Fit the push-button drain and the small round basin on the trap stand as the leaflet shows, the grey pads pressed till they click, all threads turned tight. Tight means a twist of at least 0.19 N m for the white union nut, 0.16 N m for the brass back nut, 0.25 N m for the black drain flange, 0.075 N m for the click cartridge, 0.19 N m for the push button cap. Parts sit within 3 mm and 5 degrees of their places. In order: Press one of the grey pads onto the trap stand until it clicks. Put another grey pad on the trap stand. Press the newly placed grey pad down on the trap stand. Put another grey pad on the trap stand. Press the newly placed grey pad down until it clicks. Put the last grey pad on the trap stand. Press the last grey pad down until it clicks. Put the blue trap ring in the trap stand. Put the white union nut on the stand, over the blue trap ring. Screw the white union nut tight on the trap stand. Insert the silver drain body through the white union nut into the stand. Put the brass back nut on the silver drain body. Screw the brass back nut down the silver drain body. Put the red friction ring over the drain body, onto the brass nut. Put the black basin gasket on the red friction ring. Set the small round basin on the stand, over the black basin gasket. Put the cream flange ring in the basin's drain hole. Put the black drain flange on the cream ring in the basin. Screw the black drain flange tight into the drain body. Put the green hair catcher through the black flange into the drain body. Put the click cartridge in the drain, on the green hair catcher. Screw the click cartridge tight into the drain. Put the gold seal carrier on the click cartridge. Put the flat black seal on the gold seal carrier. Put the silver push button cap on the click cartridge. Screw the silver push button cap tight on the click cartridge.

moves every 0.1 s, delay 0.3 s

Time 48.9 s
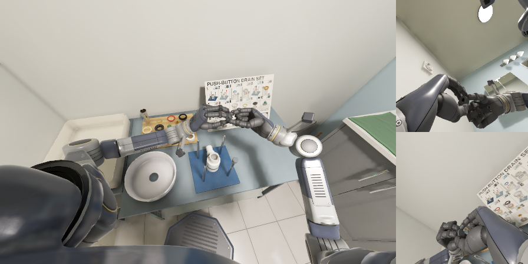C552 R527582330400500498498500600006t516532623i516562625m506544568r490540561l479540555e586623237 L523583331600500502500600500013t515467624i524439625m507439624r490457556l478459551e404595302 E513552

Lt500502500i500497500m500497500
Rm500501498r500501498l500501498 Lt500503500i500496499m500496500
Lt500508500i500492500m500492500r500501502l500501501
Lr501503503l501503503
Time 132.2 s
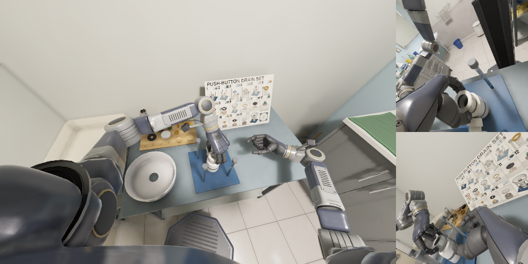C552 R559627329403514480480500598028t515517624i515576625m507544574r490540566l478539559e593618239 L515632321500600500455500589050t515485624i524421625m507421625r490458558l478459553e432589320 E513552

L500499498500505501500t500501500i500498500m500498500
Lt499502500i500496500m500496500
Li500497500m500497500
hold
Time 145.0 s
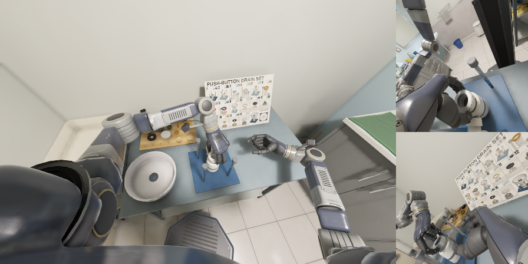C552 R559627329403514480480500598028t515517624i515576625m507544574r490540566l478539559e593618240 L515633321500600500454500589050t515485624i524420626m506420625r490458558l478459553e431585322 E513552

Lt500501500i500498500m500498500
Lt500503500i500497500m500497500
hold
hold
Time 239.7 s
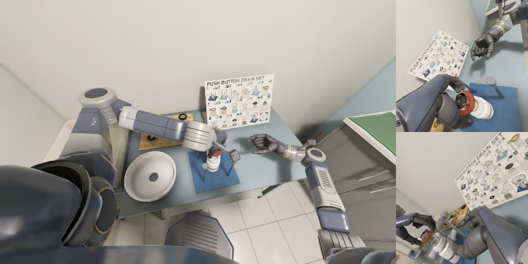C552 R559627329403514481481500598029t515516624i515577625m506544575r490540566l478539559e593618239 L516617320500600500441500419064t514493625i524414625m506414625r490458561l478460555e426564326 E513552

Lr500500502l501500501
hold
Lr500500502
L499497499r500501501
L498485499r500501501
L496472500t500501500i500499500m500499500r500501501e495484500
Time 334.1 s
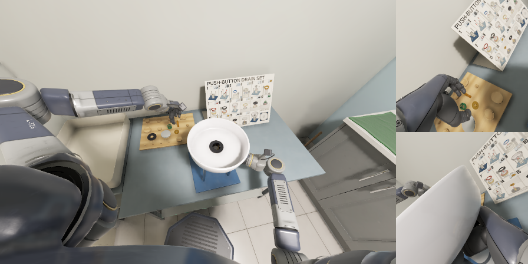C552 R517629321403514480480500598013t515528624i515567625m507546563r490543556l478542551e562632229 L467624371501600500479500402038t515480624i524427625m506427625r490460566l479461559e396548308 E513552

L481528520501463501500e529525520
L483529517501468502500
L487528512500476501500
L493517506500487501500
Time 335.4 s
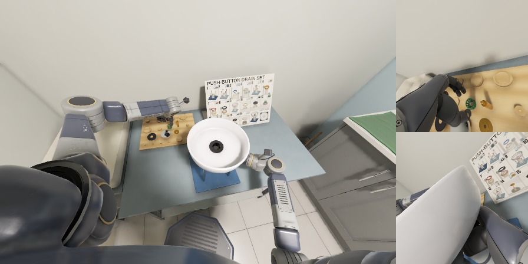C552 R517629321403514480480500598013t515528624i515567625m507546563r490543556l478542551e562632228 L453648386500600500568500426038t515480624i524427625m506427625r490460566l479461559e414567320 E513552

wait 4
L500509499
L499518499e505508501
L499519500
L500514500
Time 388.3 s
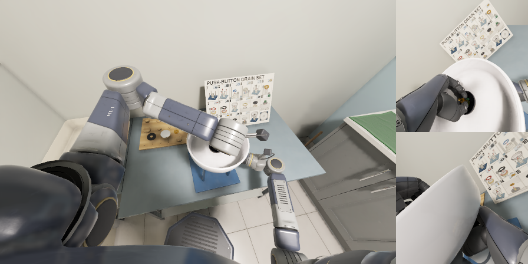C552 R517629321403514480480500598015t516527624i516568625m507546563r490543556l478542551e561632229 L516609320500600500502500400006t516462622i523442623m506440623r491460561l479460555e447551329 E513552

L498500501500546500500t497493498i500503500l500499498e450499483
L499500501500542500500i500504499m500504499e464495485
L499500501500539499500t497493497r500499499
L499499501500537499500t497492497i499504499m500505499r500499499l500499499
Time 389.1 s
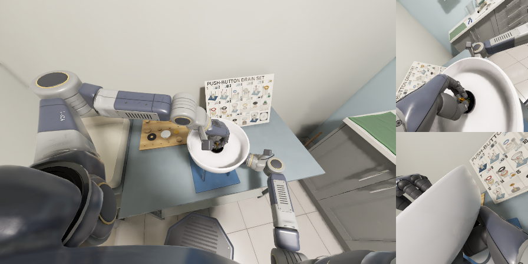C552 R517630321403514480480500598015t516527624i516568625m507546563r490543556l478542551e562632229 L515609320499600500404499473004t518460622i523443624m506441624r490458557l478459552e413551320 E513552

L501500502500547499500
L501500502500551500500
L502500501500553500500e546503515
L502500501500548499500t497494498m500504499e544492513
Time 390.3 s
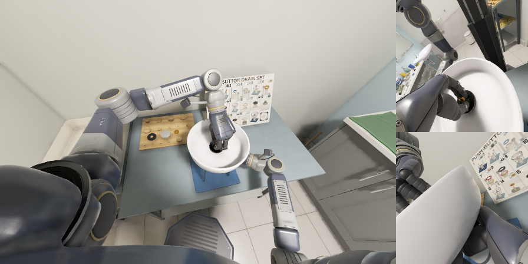C552 R517629320403514480480500598015t516527624i516567625m507546563r490543556l478542551e562632228 L515609321500600500460500592008t518463623i523441624m506439624r490458556l478458551e436566328 E513552

L498500498500449499500t500502500i500499500e456495486
L498500498500449499500t500501500i500501500
L499500498500453500500i500501500e470478488
L500500498500457500500e479467491
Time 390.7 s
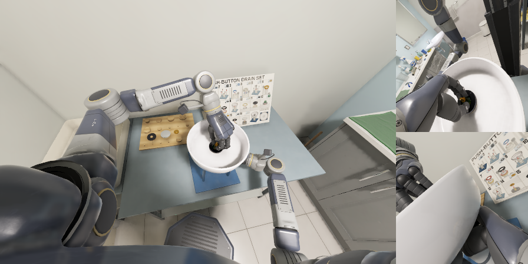C552 R517629320403514480480500598015t516527624i516568625m507546563r490543556l478542551e561632228 L515609321499600500431499573012t518465623i523438624m506437624r490458556l478458551e426566325 E513552

L500500498500460499500m500499500
L500500497500463499500
L500500496500465500500e504491502
L500501497500463501500t501500500e513520508
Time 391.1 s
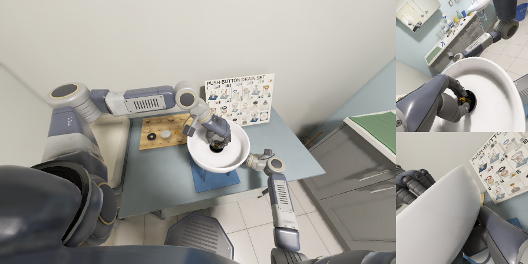C552 R517629321403514480480500598015t516527624i516568625m507546563r490543556l478542551e562632229 L515609321499600500400499509013t517466623i523439624m506437624r490458556l478458551e413556321 E513552

Re502500500 L501501498500458500500e523533513
L501500498500453500500
L502500499500450500500
L502500499500448501500t498505502i500497501m500498501r500502510l501503509
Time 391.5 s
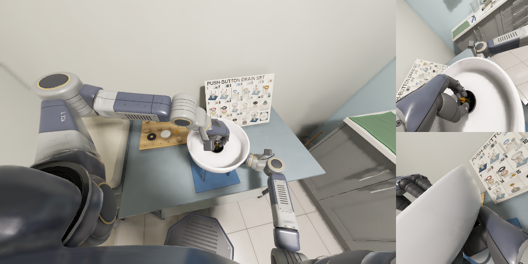C552 R517628321403514480480500598015t516527624i516568625m507546563r490543556l478542551e562632229 L515608321499600500411500455013t516466622i523439624m506437624r490458556l478458551e414552321 E513552

L501500498500447501500t498500500i500499500m500500501r500502509l501503508e566496513
L500500498501453501500t499493499i500502500m500503500r500501505l501501504e558478505
L500501499501473502500t501487496i500506498m500506498r500500497l500500498
L499500498500498502500r500500497l501500497e504488500
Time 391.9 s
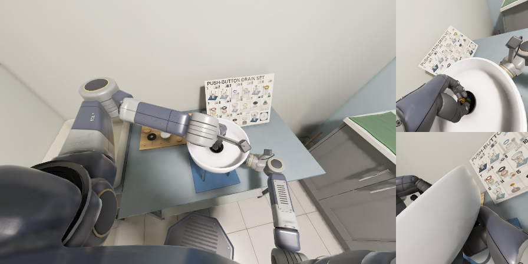C552 R517629321403514480480500598015t516527624i516568625m507546563r490543556l478542551e562632228 L516609320501600499464499407013t517466623i523439624m506436624r490458558l478459552e434558328 E513552

L498500499499525501500t500490497i499505499m500504499r500500497l500500498e473486498
L497500500500544500500t500492498r500500497l501499498e448488494
L496500500500552500500m499504499l500499498
L497500500500552500500t499491498i500502500r500499497l500499498e437503484
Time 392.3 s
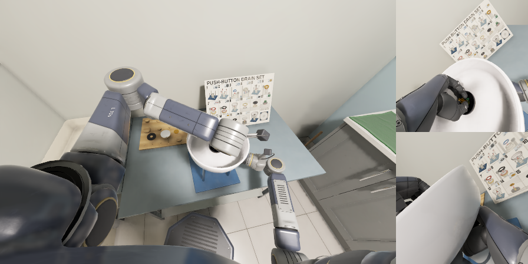C552 R517629321403514480480500598015t516527624i516568625m507546563r490543556l478542551e562632229 L516609320500600500503500400005t516462622i523443623m506440623r490460561l479461556e448551329 E513552

L497500501500547500500t498492497i500504499m500505498l500500498
L498500501500543500500t497492497m500505499l500499498
L499500502500540500500t497492497i499505499r499499499
L499500502500538499500i499504499
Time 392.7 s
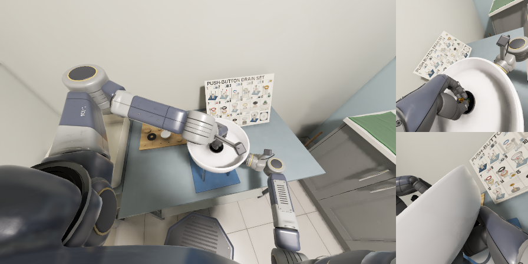C552 R517629321403514480480500598015t516527624i516568625m507546563r490543556l478542551e562632229 L516609320500600499437499423003t518460622i523443624m506441624r490459558l479460553e425549325 E513552

L499500502500537499500t496491497m500505498r500499499l500499499
L500500503500538499500
L500500503500540499500e510543504
L500500503500542499500
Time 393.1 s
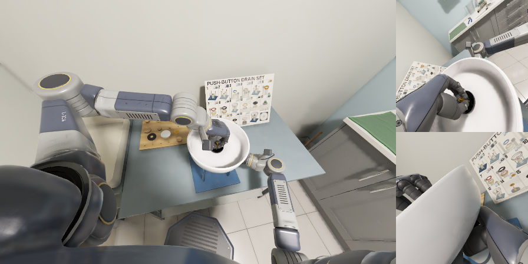C552 R517629321403514480480500598015t516527624i516568625m507546563r490543556l478542551e562632229 L515609320499600500404499473002t518460622i523445624m506441624r490458557l478459551e413552320 E513552

L501500503500547500500
L502500502500551500500
L502500502500553499500t495492497r499499500e547503515
L502500501500548499500t496494498i500503499m500504499e544490513
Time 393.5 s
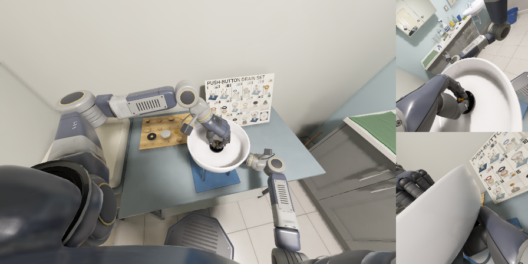C552 R517629321403514480480500598015t516527624i516568625m507546563r490543556l478542551e563632229 L515609321500600500405500532002t518460623i523445624m506441624r490458556l478458551e416566322 E513552

L502499500500529499500t499498500i500501500m500501500r500500499
Lt500501500i500499500m500499500r501501500
L502500499499502500500t500502500i500498500m500498500
Li499498500m500498500
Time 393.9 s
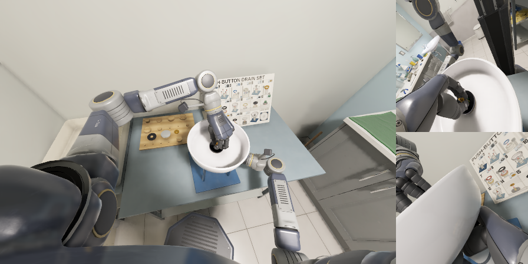C552 R517629321403514480480500598015t516527624i516568625m507546563r490543556l478542551e562632229 L515609321500600500452499588002t518460623i523444624m506441624r490457556l478458551e433567327 E513552

Lm500498500
Lt499501500m500500499
L500499499
Lt499501500i500500499m500501500
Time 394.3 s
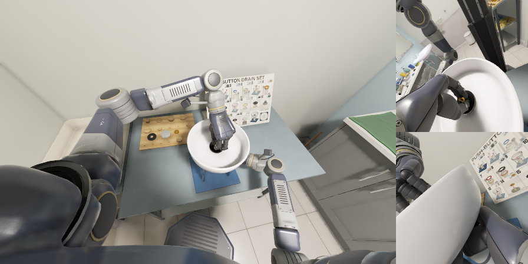C552 R517629321403514480480500598015t516527624i516568625m507546563r490543556l478542551e562632228 L515609321499600500460500592007t519462623i523442625m506439624r491458556l478458551e436567328 E513552

Lt498501500
hold
Lt498501500
hold
L500500499501495500500t499504500i500498500m500498500
L499500499501473500500e473500494
L498500499501452500500t499504500m500498500
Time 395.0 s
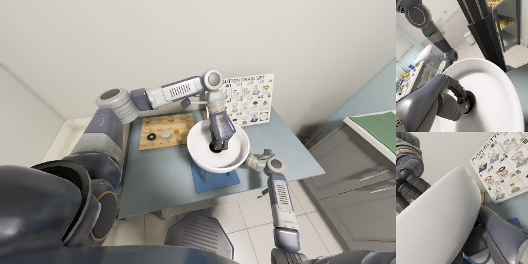C552 R517629321403514480480500598015t516527624i516568625m507546563r490543556l478542551e562632228 L515609321500600499460500592008t518463623i523441624m506439624r491458556l478458551e436567328 E513552

L497500498500444500500e451496484
L498500498500444499500e457483484
L499500498500452499500t501502501m500499501e471471488
L500500497500460499500t502501501
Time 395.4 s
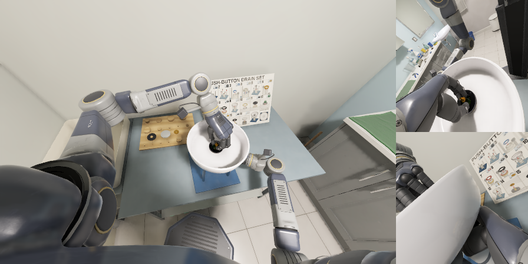C552 R517629320403514480480500598015t516527624i516568625m507546563r490543556l478542551e562632228 L515609321499600501422499562013t517466622i523438624m506438624r491458556l478458551e425567325 E513552

L500501497500464499500t499505502i501497501r499501505l500502504
L500501497500465500500t499498500i500499501m500501500r499502510l501503509e498487499
L500502496500464500500t501487497i500504499m500506498r499501506l501502506e507514505
L500502497500463500500t503479493i499510497m500510496r500499500l501500500e514534508
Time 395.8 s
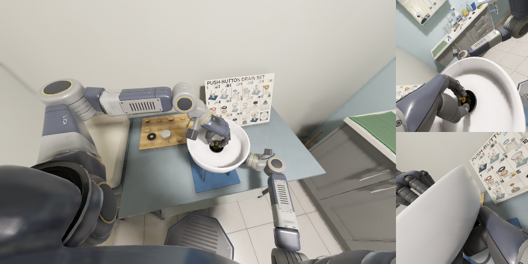C552 R517629321403514480480500598015t516527624i516568625m507546563r490543556l478542551e562632229 L515608321500600500400500497015t517468623i523438624m506437625r491458556l478458551e412555320 E513552

L501501498500471499500t506472488i498514495m500513494r500500497e516534507
L501499499501486499500t504475488i498513495m499511495r500500497
L502500499501505500500m499508496r500500497l500499498e498492500
Re500501500 L501500499500522501500t505475488i498513495m499509497l500499498e490471496
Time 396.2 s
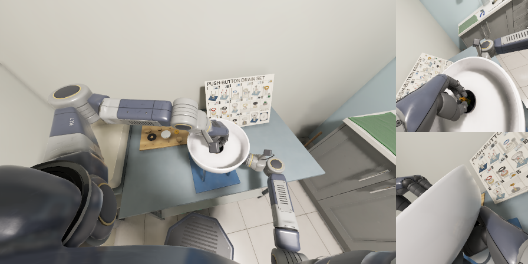C552 R517629321403514480480500598015t516527624i516568625m507546563r490543556l478542551e562631228 L515610320500600500415500447004t514461622i523441624m506443622r490459562l479460556e414559321 E513552

L501500500500533501500t506474488i498514495m500506498r500499497l500499498e487462493
L501500501500536500500i497515495m501507498l500499498e493481495
L501500500500536500500t506474487i497515494r500499498
L502500500500536500500
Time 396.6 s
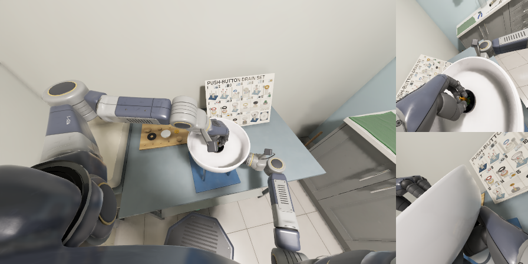C552 R517629321403514480480500598015t516527624i516567625m507546563r490543556l478542551e562632229 L515609320500600500408500460000t513459621i524441624m505447622r490459559l479459553e414557321 E513552

L502500499500538500500t504476488i496517493m500504498r500499499l500500499
L502500499500544500500t503477489i496516494
L502500499500549500500t503479490i496515494m499503499e533519514
L502500498500546500500t503480491m500502499
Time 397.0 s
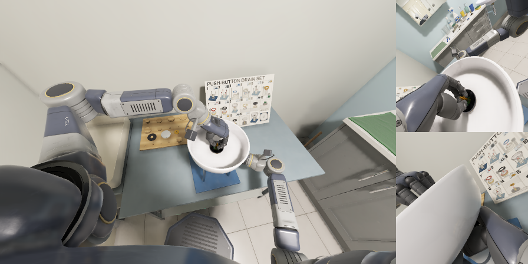C552 R517630321403514480480500598015t516527624i516567625m507546563r490543556l478542551e562632228 L515610321500600500401499513000t515458622i525441624m506448622r490458557l478458551e412557320 E513552

L502500498500540500500e535503512
L501500498500537500500t503481491m500501499
L501500498500536500500
L501500498500535500500t502482492e536496507
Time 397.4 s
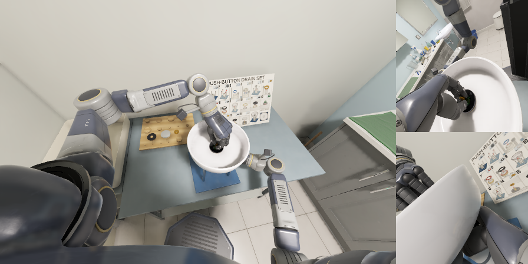C552 R517629320403514480480500598015t516527624i516567625m507546563r490543556l478542551e562632228 L515609322500600501430500572000t515459622i523440625m506448622r490458556l478458551e424565325 E513552

L500500498500533501500t502481491
L500500497500522501500t502480491
L500500497500509500500t502478490i498518493m500503499
hold
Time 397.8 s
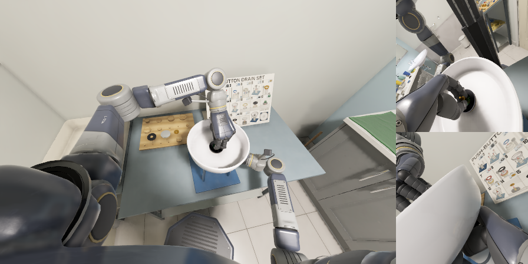C552 R517629320403514480480500598015t516527624i516567625m507546563r490543556l478542551e562632228 L516609322501600501476500597000t515458622i523440625m505448622r490458556l478458551e438564328 E513552

hold
L499500497t502483493i496512496m500502500
Lt501494498i498503499m500501500
Lt500501500i499498500m500499500
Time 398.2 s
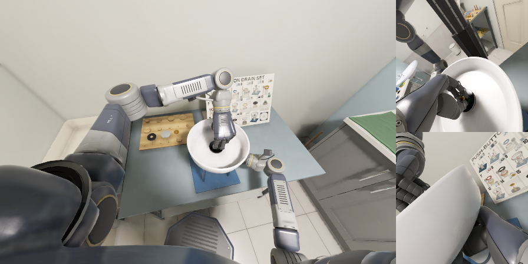C552 R517629320403514480480500598015t516527624i516567625m507546563r490543556l478542551e561632228 L516609322500600501489499599000t515458622i526443624m505448622r490458556l478458551e444563329 E513552

Lt500502500i500497500m500498500
Lt500503500i500496500m500496500
Lt500504500i500496500m500495500
Lt500512501i500490500m501486502r500501504l500501501
Rt501515496i501484495 Li499488500m501483503l501502505
Lt500513502i500488501m502485503r500503505l500501504
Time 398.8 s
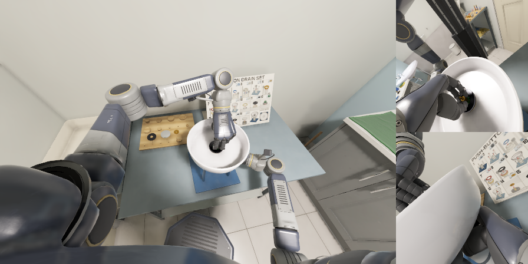C552 R517629320403514480480500598015t516527624i516567625m507546563r490543556l478542551e561632228 L516609322500600501489499599002t515461622i525440625m505448622r490458556l478458551e444563329 E513552

Lt500513503i499488502m501495502r500501505l500501503
R499500499 Lt501510502m500501501r500501505l500500502
Lt501504501i499500501r500500504l501501505
Lt500501501i500503501m500502500
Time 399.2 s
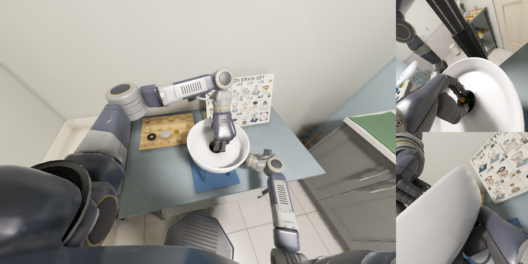C552 R517629321403514480480500598015t515527624i515567625m507546563r490543556l478542551e562632228 L516609322500600500489500599023t515470623i524431624m506431624r490459560l478460554e444563329 E513552

Lt500498500i500504500
Lt500497500i500501500
L499501500t500499500i500505500
L499496500i500506500
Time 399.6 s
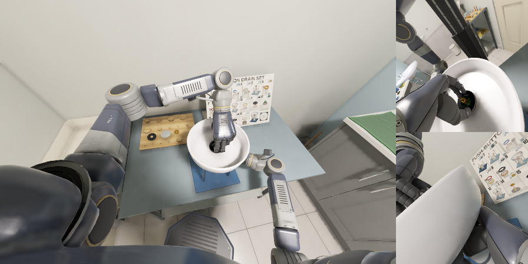C552 R517629321403514480480500598015t515527624i515567625m507546563r490543556l478542551e562632229 L516609322500600500489500599032t515476625i523427626m506431625r490460566l479461559e444563329 E513552

L499489500i500507500
L499479499i500502500
L499474498e502484501
L500482498e504488501
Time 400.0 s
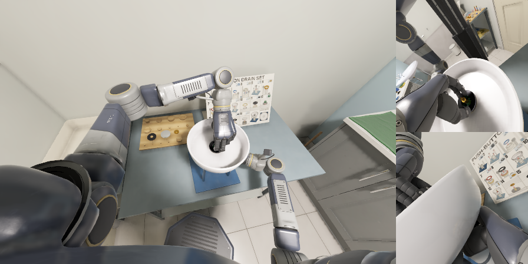C552 R517629321403514480480500598015t515527624i515567625m507546563r490543556l478542551e562632228 L516608322500600500489500599027t515474625i524432626m506432625r490460566l479461560e444563329 E513552

L500493499
hold
L499500499
Li500499500
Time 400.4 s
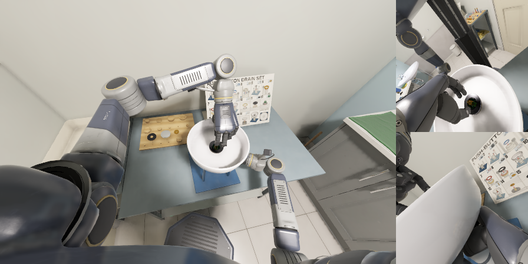C552 R517629321403514480480500598015t515527624i515567625m507546563r490543556l478542551e562632229 L516599321500600500489500599027t515474625i524433626m506432625r490460566l479461560e444558329 E513552

Lt500503501i500495501m500503498
Lt500514502i498483502m499515488
Lt499527501i495472501m499523470
Lt500532498i496469498m500520458
Lt500525496i494478496m501510466
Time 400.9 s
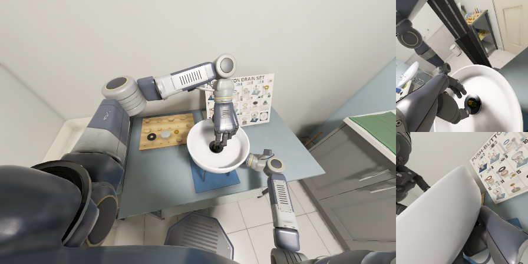C552 R517629321403514480480500598015t515527624i515567625m507546563r490543556l478542551e562632228 L516599321500600500489500599029t515476625i524430627m506434624r490460566l479461560e444558329 E513552

Li495490497m501501481
Li496496498m500500492
Lm500500495
Rt501515497 L499498500500499500500m500500497
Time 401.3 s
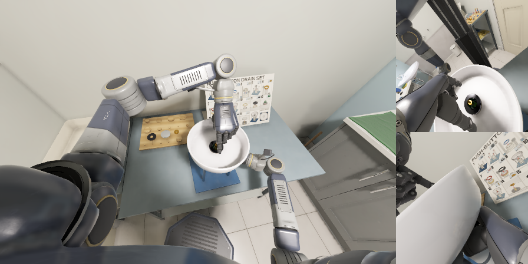C552 R517629321403514480480500598015t515527624i515567625m507546563r490543556l478542551e562632228 L516599321500600500489500599067t515509624i518397625m506457580r490460566l479461560e444558329 E513552

L495487503500494500500i500497499
L490475506500486500500t500497501i500503501
L482481511500475500500t500489502i500512501e468492496
L476494516500467500500t500489501i500512501e453498491
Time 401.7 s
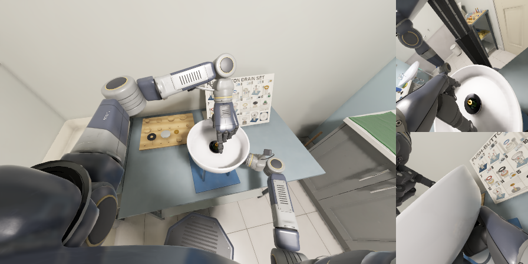C552 R517629321403514480480500598015t515526624i515567625m507546563r490543556l478542551e562632228 L515599322500600500487500599070t515512623i515398625m506457574r490460566l479461560e444558329 E513552

L474500518500463500500t500488500i500510497e450503487
L474501519500462500500t500491496i500508489e451503483
L474501519500462499500t500490491i501512482e452500479
L475501518500462499500t501487483i501510485e456500477
